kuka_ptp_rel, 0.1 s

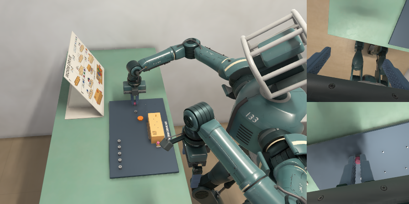R joints 81 65 -91 83 -93 80 -72, 485 -426 38, 0 0 -100, -100 0 0, 11. L joints 131 51 -97 111 -57 103 -117, 359 208 327, 0 0 -100, 0 -100 0, 110. Torso joints 344. Base. Camera 544 720 1047, -10 -74 -66, -99 11 2

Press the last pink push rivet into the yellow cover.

R: PTP_REL {A1 0.92, A2 0.23, A3 0.52, A4 0.35, A5 0.23, A6 1.39, A7 0.05}
R: GRIP(0.0)
